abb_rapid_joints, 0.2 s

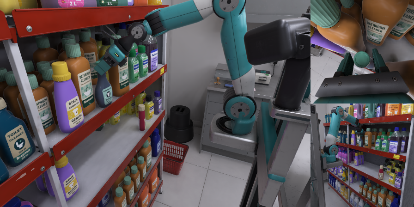R joints -8 9 106 -19 16 -10, 731 51 511, 65 40 -65, 52 -85 0, 51. Torso joints 931. Camera 259 630 730, 35 -82 -46, -92 -40 1
MoveAbsJ [-7.8,9.5,106.2,-18.6,16.2,-10.5], vmax, fine, tool0;
g_MoveTo 50.8;
Set_torso [931.3];

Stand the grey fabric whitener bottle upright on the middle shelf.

MoveAbsJ [-7.7,9.4,106.3,-18.6,16.2,-10.5], vmax, fine, tool0;
g_MoveTo 23.8;
